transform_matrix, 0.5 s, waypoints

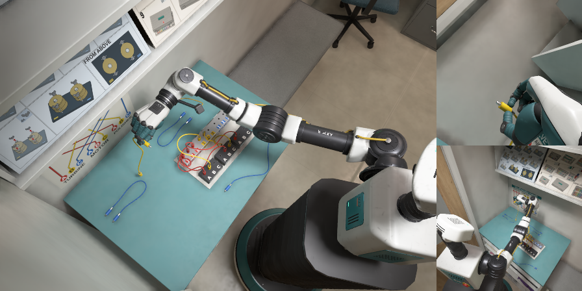R 710 -93 375, 33 66 -68, 19 66 73, 1, tips 18 34 107, 19 57 108, 6 44 66, -10 42 59, -21 40 54. Base. Camera 442 261 1272, 4 -41 -91, -98 -20 5
matrix: -0.926 0.188 0.328 0.710 0.366 0.661 0.655 -0.093 -0.093 0.727 -0.681 0.375; gripper: 0.001; thumb: 0.018 0.034 0.107; index: 0.019 0.057 0.108; middle: 0.006 0.044 0.066; ring: -0.010 0.042 0.059; little: -0.021 0.040 0.054
base: 0.000 0.000 0.000

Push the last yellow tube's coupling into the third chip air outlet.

matrix: -0.926 0.189 0.328 0.710 0.367 0.661 0.655 -0.093 -0.093 0.726 -0.681 0.375; gripper: 0.000; thumb: 0.018 0.037 0.105; index: 0.019 0.053 0.106; little: -0.022 0.041 0.053
